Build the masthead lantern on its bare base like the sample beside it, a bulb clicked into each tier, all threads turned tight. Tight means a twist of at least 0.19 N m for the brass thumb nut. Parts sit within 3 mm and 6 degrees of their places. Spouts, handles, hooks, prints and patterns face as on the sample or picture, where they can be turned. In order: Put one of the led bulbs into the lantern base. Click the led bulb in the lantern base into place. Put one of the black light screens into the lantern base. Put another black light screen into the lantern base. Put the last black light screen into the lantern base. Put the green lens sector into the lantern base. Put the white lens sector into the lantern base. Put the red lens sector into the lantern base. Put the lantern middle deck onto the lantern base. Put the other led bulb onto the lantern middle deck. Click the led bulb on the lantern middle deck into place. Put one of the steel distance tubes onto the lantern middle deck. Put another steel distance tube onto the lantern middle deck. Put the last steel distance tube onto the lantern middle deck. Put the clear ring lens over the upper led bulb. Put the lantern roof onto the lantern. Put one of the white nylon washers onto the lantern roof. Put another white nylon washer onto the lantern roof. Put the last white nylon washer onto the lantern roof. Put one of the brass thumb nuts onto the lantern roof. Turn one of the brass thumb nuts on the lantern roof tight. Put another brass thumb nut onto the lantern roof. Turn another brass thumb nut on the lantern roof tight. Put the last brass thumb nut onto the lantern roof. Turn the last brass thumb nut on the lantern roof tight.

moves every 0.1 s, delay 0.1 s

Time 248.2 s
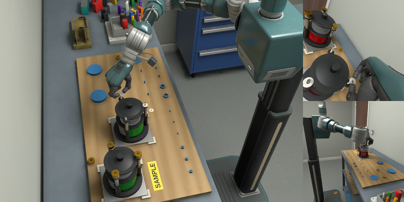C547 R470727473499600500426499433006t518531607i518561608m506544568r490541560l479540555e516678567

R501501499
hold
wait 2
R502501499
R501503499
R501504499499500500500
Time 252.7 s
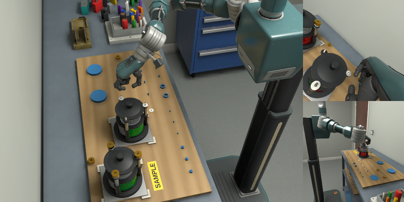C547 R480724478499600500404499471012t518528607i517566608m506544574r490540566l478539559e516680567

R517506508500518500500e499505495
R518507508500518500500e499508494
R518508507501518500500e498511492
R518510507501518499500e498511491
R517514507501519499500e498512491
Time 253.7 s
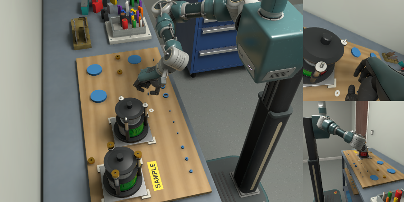C547 R497743487500600501407500537012t518528607i517566608m506544574r490540566l478539559e517696559

R510548504500510500500e510521497
R506544502500505500500e510518498
R503533501500502500500e508513498
R502521499e504507499
R502510499
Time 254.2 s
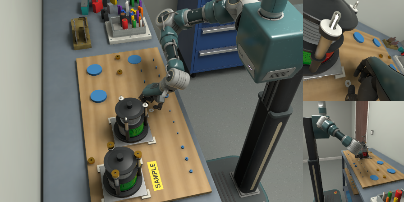C547 R500763488500600501411499546012t518528607i517566608m506544574r490540566l478539559e521704557

hold
hold
hold
R501504499501500500500t499498499i500502499
R501509499
R501510499i500502500
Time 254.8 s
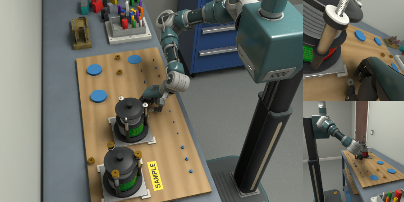C547 R500766488500600502411499546014t517527606i517567607m506544574r490540566l478539559e522705557

R501507500t500499500
hold
R501501499
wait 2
Rt500502500i500498500
Rt500505500i500495500
hold
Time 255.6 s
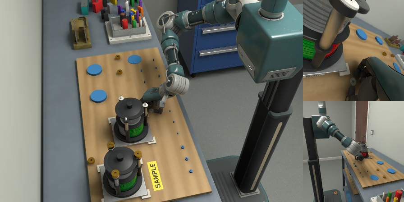C547 R500768488500600502411499546014t517526606i517567607m506544574r490540566l478539559e522706557

Ri500496500
R502500500i500496500
Rt500501500i500496501
Rt500502500i500496501
Rt500503500i500498500
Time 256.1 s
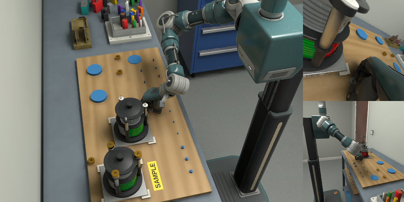C547 R500768488500600502411499546007t517531606i518561608m506544574r490540566l478539559e522706557

Rt500501499
Rt501503498i501497498m500500497r500500497l500500498
Rl501500497
Rt501504498i501496498m500500497
Rm500500497r500500497l501501498
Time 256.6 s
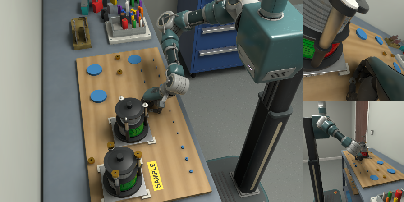C547 R500768488500600502411499546006t518531606i518561607m507544571r491540563l479539557e522706557

Rm500500497l500500498
Rm500500497r500500497l500500498
R501499499m500500497r499500497l500500498
R501493499
R501484499t500503499i500496499m500500497r500501498l500501498
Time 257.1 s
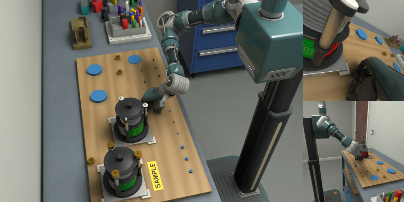C547 R500767488500600502411499546006t518532606i518561608m507544567r490540559l479540554e522706557

R500470498t500502499i500497499m500500499r500502499l500501499
R500458497m500500501r500501500l500501500e491485501
R499450495r500501501l500500501e488482498
R497447492500499500500m500500502l500500502e484477494
R494448486500498500500e475462487
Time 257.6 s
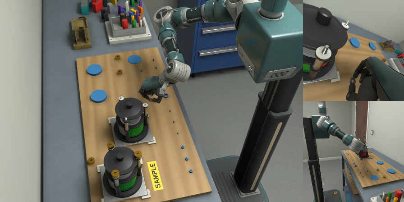C547 R499745486500600501411499546006t518531607i518561608m507544567r490542559l478541554e517698556

R491450481501498500500i501496499e470450481
R487457472501497500500t500503498i501496498m500500499l501500500e471447474
R483465464500496500500t500502499i501497499e476449469
R479475458500495500500m499500500e481452464
R477482454500495500500m500500501r500500501e485453462
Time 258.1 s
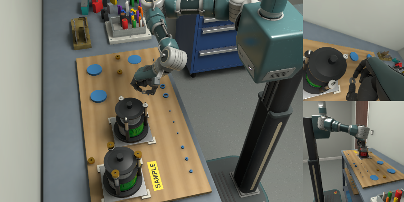C547 R491724470500600502409499540006t518531607i518561608m506544567r490542560l479541554e503672541

R476486453500495500500t499502499e489459459
R476488453500494500500e494474461
R479498457500495500500i500496498e497492467
R483511465499496500500r500500499e499504470
R489517479499497501500t500503499m500500499l500500499
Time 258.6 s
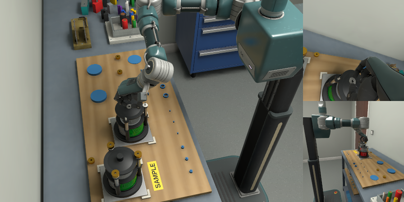C547 R478722447500600502405500532006t517531607i518561608m507544568r490542560l479541554e500660520

R496516492t501503498i501495498m500500498r499500498
R501511499i501496498
R502504500500500500500t501502499
Rt500502499m500500501r500500501
Rl500500501
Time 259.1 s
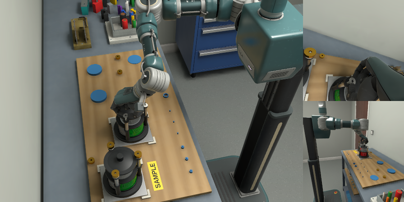C547 R477726446500600502405499531006t518531607i518561608m507544566r490542559l478541553e500663519

R502500499i500497499m500500502
R502502499501500500500
R501505499502500501500
R501506499502500501500
R501505500
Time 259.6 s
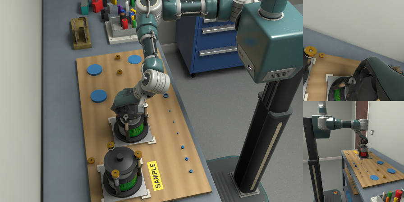C547 R477728446499600504405498531006t518531607i518561608m507544568r490542560l478541554e500663518

R501505500501500500500
R501505500
R502505499
R502505499
R502505499
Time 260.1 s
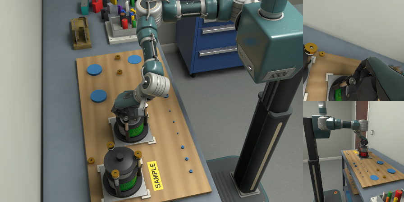C547 R477731446499600505405498531006t518531607i518561608m507544568r490542560l478541554e500665517

R501505499
R501503499
hold
hold
R501500500
R500500500
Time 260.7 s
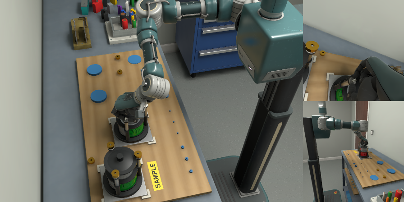C547 R477732446499600505405498531006t518531607i518561608m507544568r490542560l478541554e500666517

R500500499500503500500
R501500499500505500500
R501500499500504500500
hold
hold
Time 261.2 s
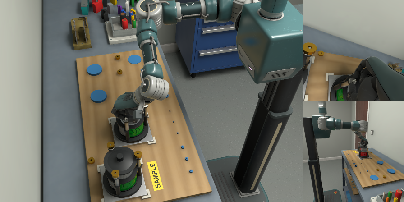C547 R477732446499600504407498536006t517531607i518561608m507544568r490542560l478541554e500667516

hold
R502500499
R502500499500503500500
R502501499500505500500
R502501499500504500500
hold
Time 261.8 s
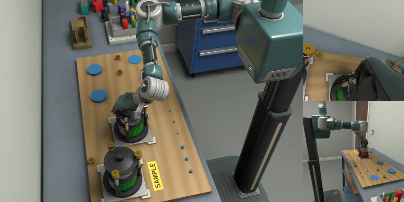C547 R477732446500600504408498540006t517531607i518561608m507544568r490542560l478541554e500667515

hold
Rt500501499i501498499
Rt500501500i500499500
Rt500499500i500501500
Rt500498500i500502500
Rt500497500i500503500
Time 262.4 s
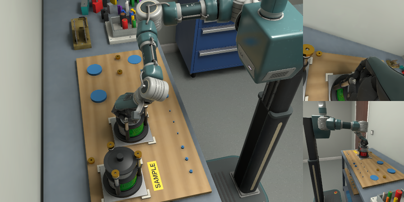C547 R477732446500600504409498540006t517531607i518561608m507544568r490542560l478541554e500668515

Rt500497500i499504500
Ri499504500m500500501r500500501
Rl500500501
R501496500
R501492500
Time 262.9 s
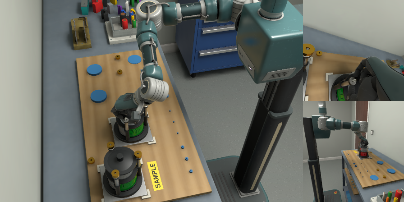C547 R477733446500600504409498540012t517528607i517566608m507544569r490542560l478541555e500667515

R501486499m500500502r500500502l500500501
R502480499i500499500m500500504r500498503l501499503e499487501
R502479499t500501500m500500504r500498503
R501483499m500500503r500499503l501499503
R501489499
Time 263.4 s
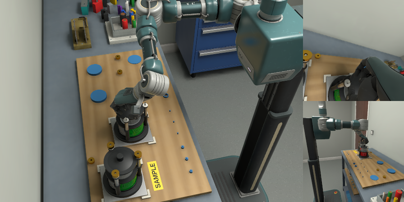C547 R477724446500600504409498540012t517528607i517566608m507544573r490540564l478540558e500662515

Rm500500501r500500502
Rr500500501
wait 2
Rt500499501i500501502m500500501
Rt501493509i499509511m499501512
Rt501479516i501523517m498512533
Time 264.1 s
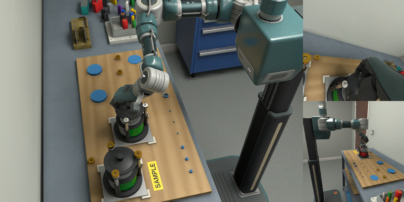C547 R477723446500600504409498540014t518527609i517568612m506543576r490540566l479539559e500662515

Rt499467515i502534513m499541547
Rt498467508i506529505m500555538
Rt498479501i506516500m502547520
Rt498490498i505507499m502529503
Rt499497499i502502500
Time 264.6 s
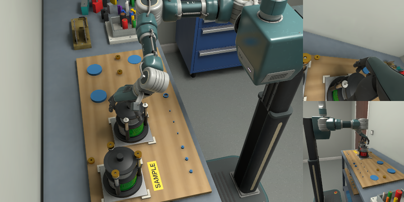C547 R477723446500600504409498540096t516489623i523605624m506601626r490540566l479539559e500662515

Rm500506499
hold
hold
R499497498500498500500t500505501i500499500m500499500
R496496496500495500500t500512501i500494501m500493500
R491497493500491500500t500516501i500489501m500488500
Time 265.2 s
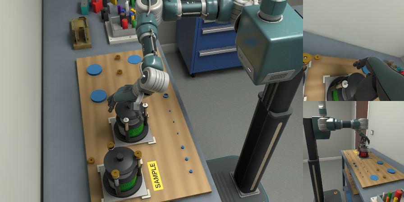C547 R476722445500600504408498538096t515490623i524605625m506606625r490540566l479539559e500661516

R488500490500487500500t500514501i500486501m500488500
R485503488500484500500t500513500i500488500m500488500
R484505487499482500500t500513500i500489500m500488500
R483506487499482500500t500512500i500489500m500488500
R483506487499482500500t500511500i500488500m500488500e500501504
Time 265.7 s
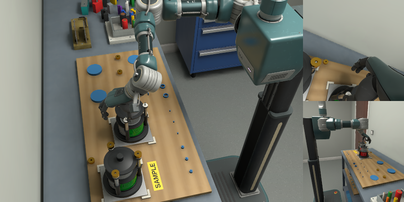C547 R468723440499600504401499512059t515512624i524586626m506587625r490540566l479539559e500662517

R483507486499482500500t500508500i500489500m500488500
R483507486499481500500t500501500i500499500m500499500
R484507487499481500500t500505499i500498499m500497499r500501498l500500498
R484507487499482501500t500501500i500496500m500496500r500500501l500500501
R483508486499482501500i500496500m500496500r500500501l501500500
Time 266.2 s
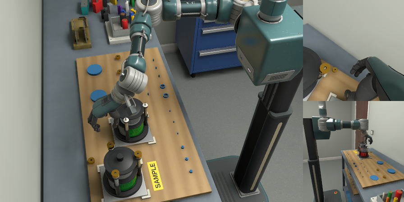C547 R458727433499600503402500478040t515521624i524576625m506577625r490540565l478539558e500664518

R483510486499482500500i500499500m500499500l500500501e500508494
R483514486499482500500t500501500i500499500m500499500e501508494
R484518487499482500500t500506499i500497499m500497499r500500498l500500499
R484527487499482500500t500502500i500499500m500499500r500500499l501500500
R485535488499483500500t500499500m500499500r500500501
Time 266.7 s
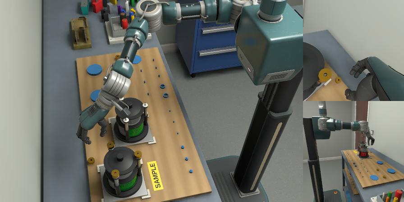C547 R448735426498600502415500447032t515524624i524571625m506572625r490540565l478539559e500670514

R489541490500487500500r500500501l500500501
R493541494500492500500
R498532497
R500521499499499501500
R501510499
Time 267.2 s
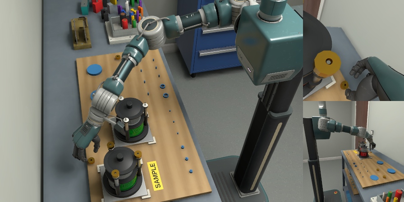C547 R443753423499600502425500433035t515522624i524572625m506572625r490540566l478539560e503682508

hold
hold
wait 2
R502499500
hold
R502499500
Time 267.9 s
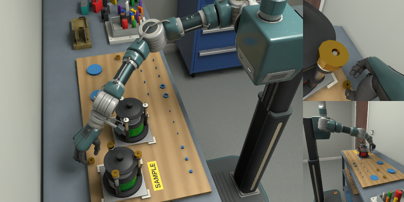C547 R443756423498600501426499433035t515522624i524572625m506571625r490540566l478539560e503683507

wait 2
R502503500
R502507500e501501495
R502510500501500500500e502503494
R502510500
R502511500
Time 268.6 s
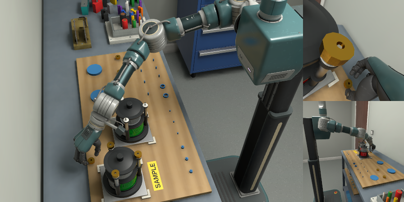C547 R443759423498600502426500433035t515522624i524572625m506571625r490540566l478539560e504685506

R501508500
hold
R502501500
hold
hold
hold
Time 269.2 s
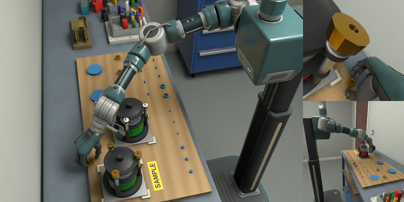C547 R443762423498600502426500433034t515522624i524572625m506571625r490540566l478539560e504686505

Rt500502500i500498500m500498500
Rt500505500i500496500m500496500
Ri500496500m500496500
Rt500504500i500496500m500496500
Rt500504500i500496500m500496500
Ri500496500m500496500
Rt500504500i500495500m500496500
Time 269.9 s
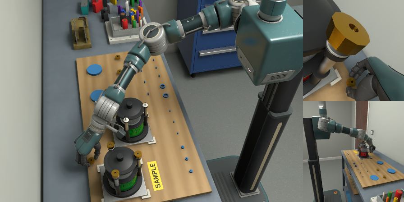C547 R443762423498600502426500433022t515529624i524565625m506565625r490540566l478539560e504686505

Rt500504500i500495500m500496500
Rt499500500i500499500m500501500
Rt500505498i500499499m500499499r500500499l501500499
R502500499t501510497i499497498m500497498r500500497l501500497
Rt501513496i499495498m500494498
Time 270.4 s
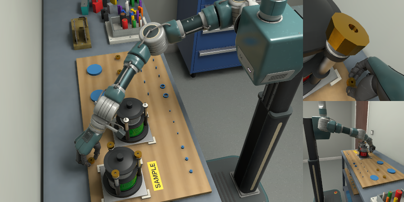C547 R443762423498600502426500433019t515530624i524564625m506564625r490540565l479539559e504686505

R502498499t501511497i499494498r500500497
R502491500r500500497l501500498
R503482501500499500500l501500498
R510471506500497500500i499494499r500500497l500500498
R517462512500494500500r500500497l500500498e492476530
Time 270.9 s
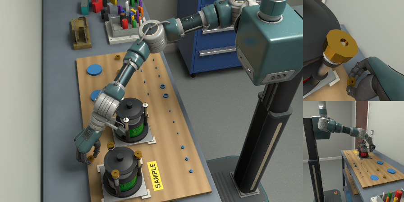C547 R445755424498600502427500432018t515531624i524564625m506563625r490540561l479539555e502682510

R524456518500491500500e492471537
R528455521500489500500r500501497l500501498
R531456523500488500500
R532457524500488499500
R533459524501487499500r499501499l500501498
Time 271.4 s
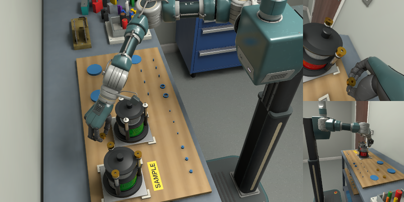C547 R459732435497600501441499419018t515531624i524563625m506563625r490541557l479540553e500668532

R535462525501486499500e506479538
R538467528500485499500
R540472530500485499500r500502499
R543482533501484500500e515493541
R544490533501482500500e517496540
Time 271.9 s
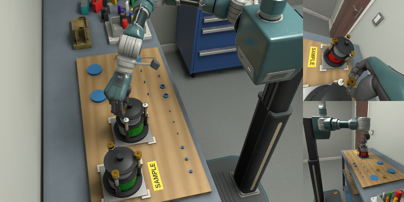C547 R478717451497600501464500407018t515531624i524563625m506563625r490543556l478541551e506660553

R543500532500483499500e518500536
R538506528500485499500
R526511518501490499500
R513513508501495499500
R505510501
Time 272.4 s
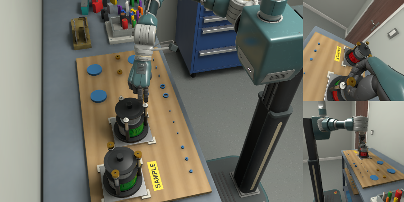C547 R494720463498600501485500401018t515531624i524563625m506563625r490543556l478541551e513662566

hold
hold
hold
R501500500
R501502500499500500500
R501504500498500500500
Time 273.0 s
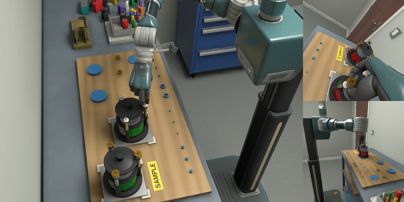C547 R494721463498600500486500401018t515531624i524563625m506563625r490543556l478541551e513663566

R501505500498500500500
R501505500
R501505499
R501505499
R502505499
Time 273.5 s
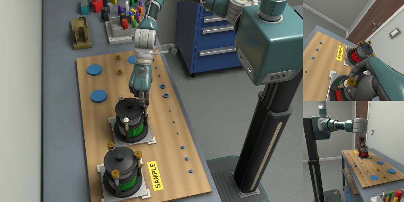C547 R494724463498600498486498401018t515531624i524563625m506563625r490543556l478541551e513665567

R502505499
hold
R501501499
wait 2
R502500499t501505499i499497499m500497499
Rt501500500i500499500m500499500
Rt500499500i500501500m500501500
Rt500499500i500502500m500502500
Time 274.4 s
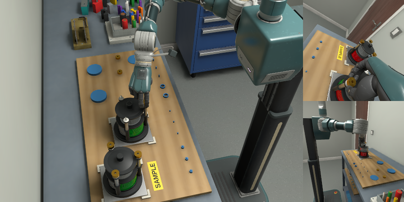C547 R494726463498600498486498401020t515529624i524564625m506564625r490543556l478541551e513666567

Rt500498500i500503500m500503500
Rt500498500i500503500m500503500
Rt500498500
Rr500498502l500499502
R494499498t500499500i500501500m500501500r500499504l500498505
R483499495501500500500t500499500r500497505l500499504
R487499492502500500500r500499506
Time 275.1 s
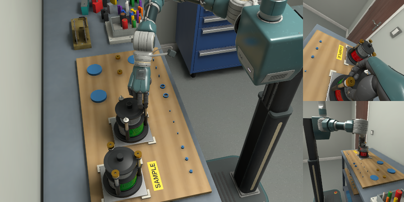C547 R490726463498600499486499401026t515527624i524568625m506568625r490541560l478540555e512666565

R507499490t500499500l501500502
R524499492r500500504
R531499494
R528499501t507504500r500500502l500500502e503496505
R517500512t506506500
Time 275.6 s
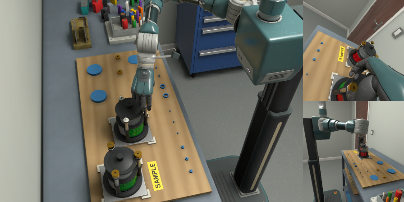C547 R499726460498600500486500401029t514524624i524568625m506568625r490540565l479539557e512665564

R500500518t501502500l500500502
R485500514t499500500
R475500506
R470501504l500500501
R476501498m499492498
